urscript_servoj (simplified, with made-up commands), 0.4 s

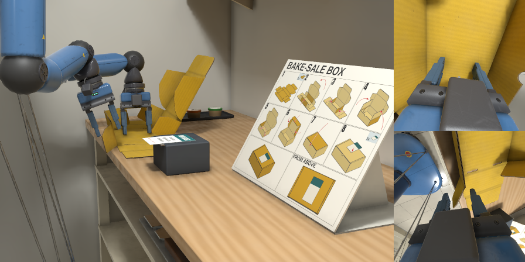R joints -56 -17 118 -17 -95 -26, 281 -28 922, 29 -8 -95, 94 -17 30, 50. L joints -8 -1 95 12 -95 -91, 417 123 877, -3 -20 -98, -98 18 0, 69. Torso joints 805. Base. Camera -77 -1403 1196, 41 89 -20, 91 -42 -1
right: servoj([-0.9784, -0.2944, 2.0526, -0.2897, -1.6587, -0.4532])
right: rq_move(119)
left: servoj([-0.1356, -0.0146, 1.6640, 0.2050, -1.6586, -1.5941])
left: rq_move(68)
set_torso([0.805])
set_base([0.000, 0.000, 0.0000])

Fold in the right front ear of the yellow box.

right: servoj([-0.8954, -0.2815, 2.0325, -0.2791, -1.6307, -0.5304])
left: servoj([-0.1282, -0.0112, 1.6129, 0.2131, -1.6193, -1.6121])
left: rq_move(66)
set_torso([0.804])
